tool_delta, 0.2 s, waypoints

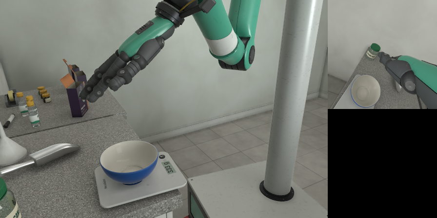R -54 205 549, 0 100 0, -96 0 -27, 33, tips 78 124 93, 36 170 129, 7 186 130. Camera 413, -2 40 92, 100 5 0

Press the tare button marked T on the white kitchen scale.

R500500500500500500467t483464516i489415529m500389500
